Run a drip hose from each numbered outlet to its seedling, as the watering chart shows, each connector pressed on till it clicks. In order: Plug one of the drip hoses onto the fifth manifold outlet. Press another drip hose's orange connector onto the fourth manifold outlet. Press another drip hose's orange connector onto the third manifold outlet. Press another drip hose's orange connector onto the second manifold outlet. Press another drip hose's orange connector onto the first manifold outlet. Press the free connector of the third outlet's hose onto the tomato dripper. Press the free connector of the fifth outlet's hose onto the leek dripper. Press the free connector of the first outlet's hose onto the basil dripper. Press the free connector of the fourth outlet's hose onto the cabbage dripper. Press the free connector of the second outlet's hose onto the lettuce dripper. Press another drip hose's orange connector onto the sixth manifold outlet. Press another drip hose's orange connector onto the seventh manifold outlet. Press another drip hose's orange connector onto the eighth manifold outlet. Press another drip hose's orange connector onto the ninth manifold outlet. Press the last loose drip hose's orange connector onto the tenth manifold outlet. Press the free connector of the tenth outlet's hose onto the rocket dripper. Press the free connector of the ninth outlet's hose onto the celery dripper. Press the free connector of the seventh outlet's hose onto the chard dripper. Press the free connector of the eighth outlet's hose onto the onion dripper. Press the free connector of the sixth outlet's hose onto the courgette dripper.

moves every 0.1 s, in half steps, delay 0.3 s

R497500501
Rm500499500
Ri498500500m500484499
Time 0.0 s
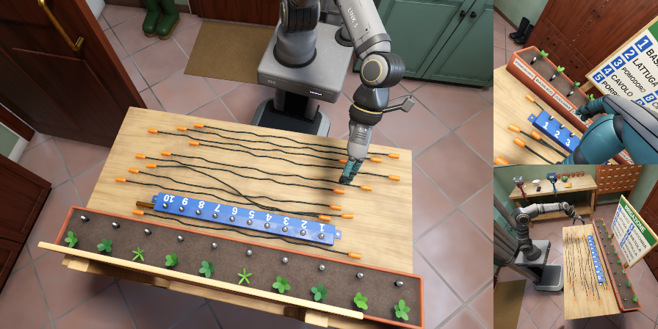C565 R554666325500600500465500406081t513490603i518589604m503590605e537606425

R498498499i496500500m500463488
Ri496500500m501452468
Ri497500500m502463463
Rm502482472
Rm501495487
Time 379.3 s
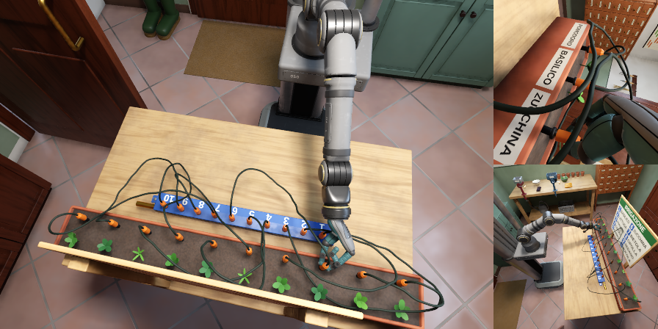C565 R538692271445556438572494430000t508531603i516550606m506538553e546628386

hold
hold
hold
hold
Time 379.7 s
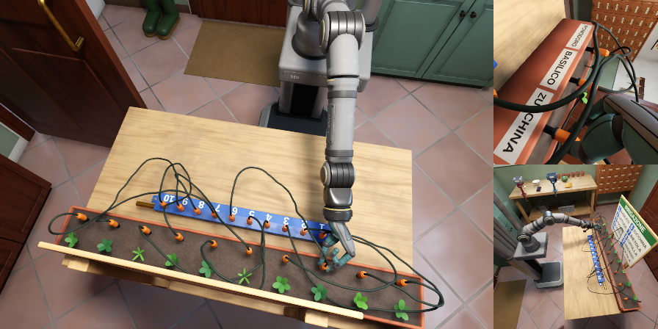C565 R538693271443557441572500430001t509530604i513549606m506538553e547628386

hold
Rt506529486i506470483
Rt503515495i503484494
R496498500t500499500i499500500
Ri499501500
Rt500498500i499501500
Rt500498500i500501500
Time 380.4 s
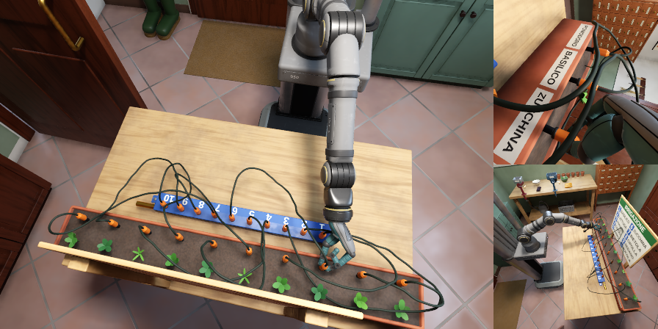C565 R538693271443557441572500430002t509530604i514550606m506538553e547628386

Rt500497500i500502500
Rt502494500i500506499m500499504
Rt503495500
Ri500503499m500498504
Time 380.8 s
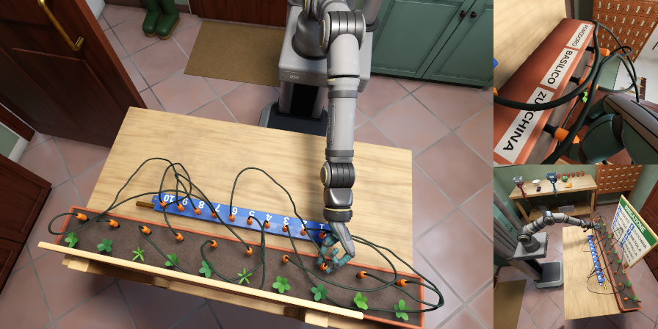C565 R538693271442557441572500430005t509527604i513552606m506538553e547628386

Rt502499501m500500505
Rm499500505
R499498502
Rt501500500
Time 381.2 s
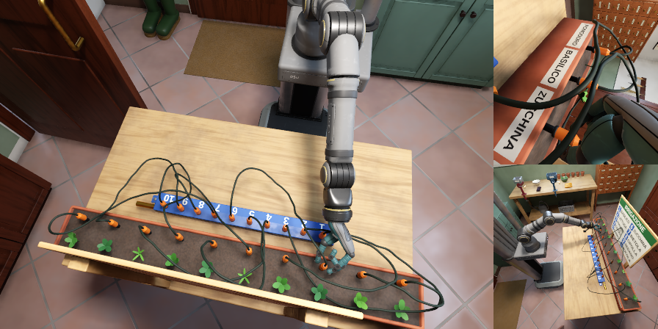C565 R537693271442557441572501430012t511522604i513557605m506536557e547628386

Rm500500501
R510488512
R525474526
R538456540
R543442547
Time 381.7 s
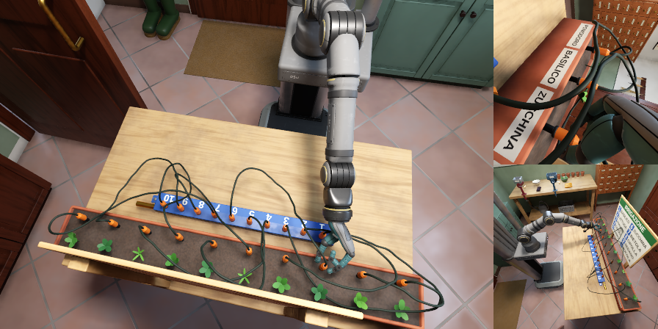C565 R537693271442557441572501430012t512522605i513557605m505536561e547628386

R542426546
R539410542
R532400543
R524396550
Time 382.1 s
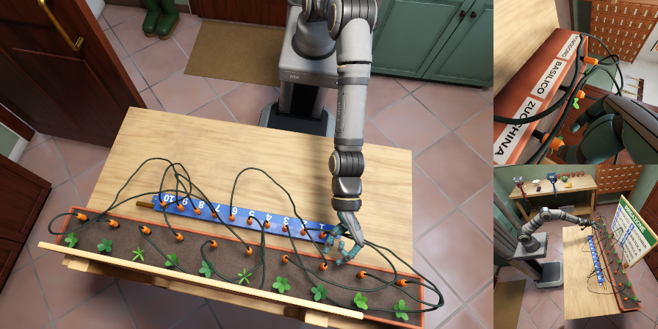C565 R543687277443556441572500431012t513522605i513557605m505536562e552620390

R508410567
R491430588
R476454604
R467470613
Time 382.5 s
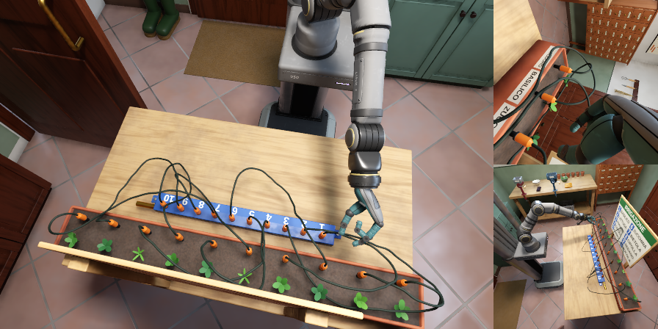C565 R549671284443556441572500431012t513522605i513557605m505536562e557608400

R463478616
R462482618
R470488593
R481494555
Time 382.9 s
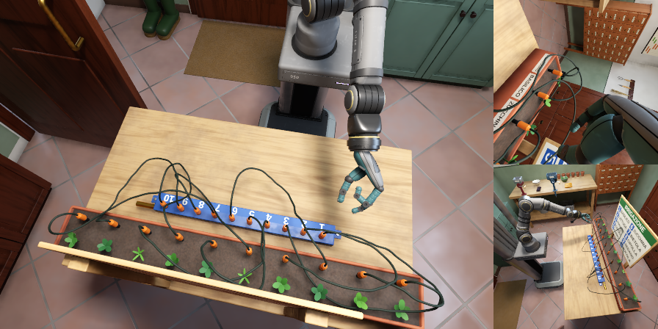C565 R547661301443556441572500430012t513522605i513557605m505536562e555596415

hold
hold
hold
hold
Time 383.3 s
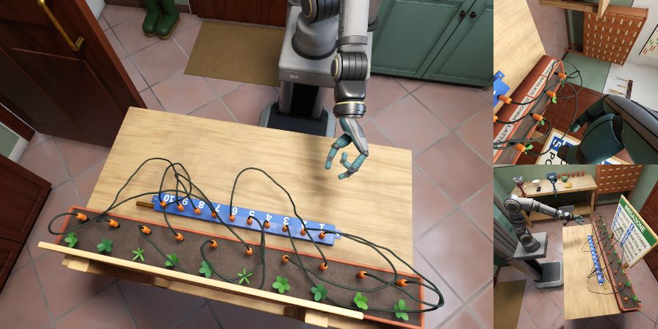C565 R542658317443556441572500431012t513522605i513557605m505536562e551590430

hold
hold
hold
hold
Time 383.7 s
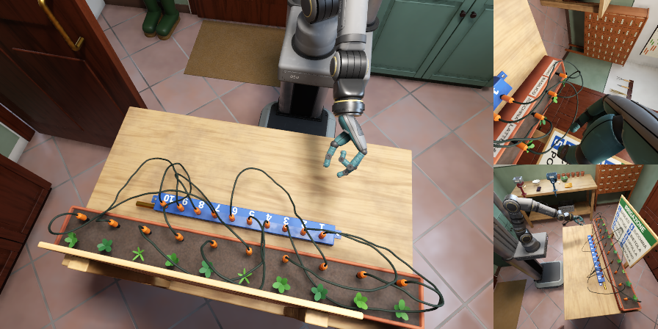C565 R542658318442557441572500430012t513522605i513557605m505536562e551590430

hold
hold
hold
hold
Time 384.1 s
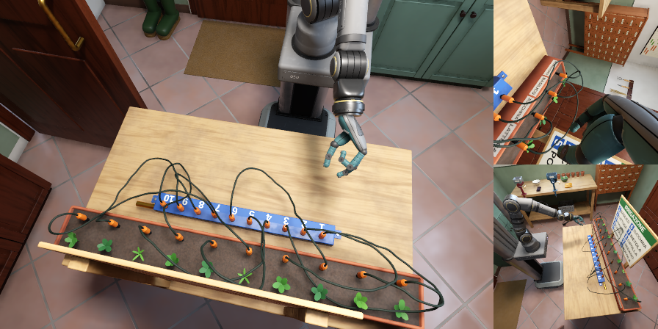C565 R542658318442557441572500430012t513522605i513557605m505536562e551590430

done
